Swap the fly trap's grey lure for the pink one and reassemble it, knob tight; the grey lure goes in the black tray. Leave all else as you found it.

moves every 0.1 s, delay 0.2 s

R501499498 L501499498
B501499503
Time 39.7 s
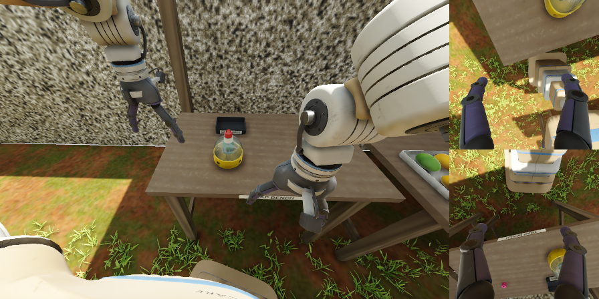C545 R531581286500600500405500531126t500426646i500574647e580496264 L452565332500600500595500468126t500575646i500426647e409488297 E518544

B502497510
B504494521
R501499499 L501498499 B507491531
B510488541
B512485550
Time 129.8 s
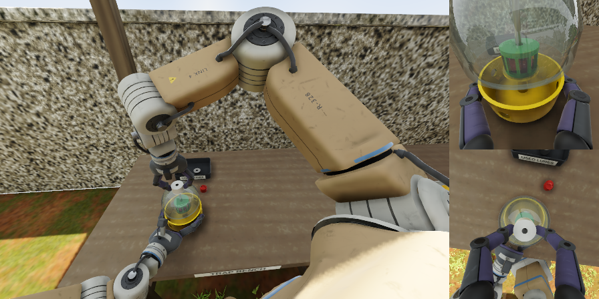C535 R461594331496598520598500519031t500477646i500525646e514504322 L462627328523529593597500476126t500567647i500424646e413563245 E459535

hold
R501501499
R501506499
R500511499
R500514499
R500513498
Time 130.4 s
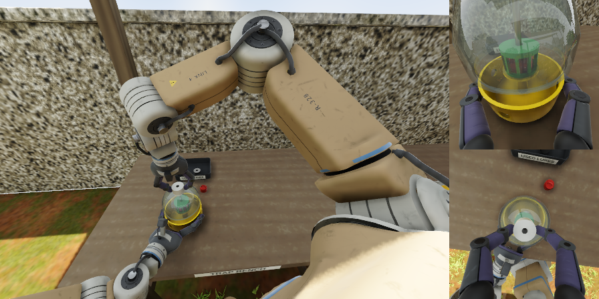C535 R461596331496598520598500519031t500477646i500525646e514504323 L462627328523529593597500476126t500567647i500424646e413563245 E459535

R501510498
R500504499
R500501499
hold
hold
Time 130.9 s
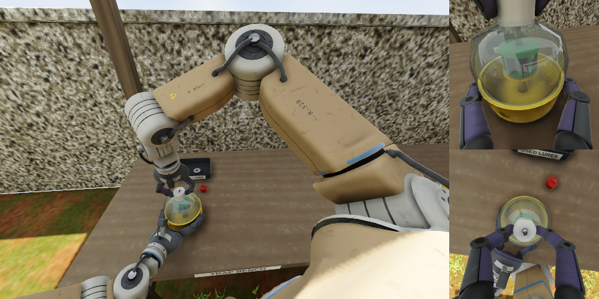C536 R461602331496598520598500519031t500477646i500525646e512508324 L462627328523529593597500476126t500567647i500424646e413563245 E459535

hold
Rt500506498i500492498
R501497498t500499500i500499500
Rt500498500i500502500
R501496499t500496500i500504500
R500493499t500492500i500507500
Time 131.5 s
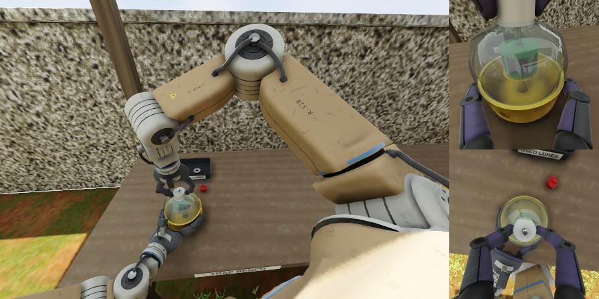C535 R461601331496598520598500519034t500475646i500526647e512508324 L462627328523529593597500476126t500567647i500424646e413563245 E459535

R501490500
R504486506499498500500t500496500i500503500
R508483515497494499500
R513493527495489499500
R517506536494486498500
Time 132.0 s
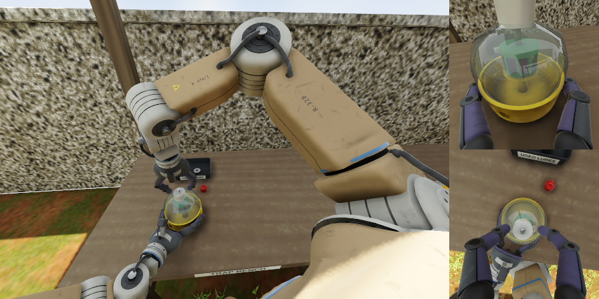C535 R462597333496598519598500521048t500468646i500532646e514506324 L462627328523529593597500476126t500567647i500424646e413563246 E459535

R519518540493485497500e514522522
R518524539493484497500e509530522
R517529536495485497500e504535519
R516531532496487497500e498534514
R512531524497490498500e495530509
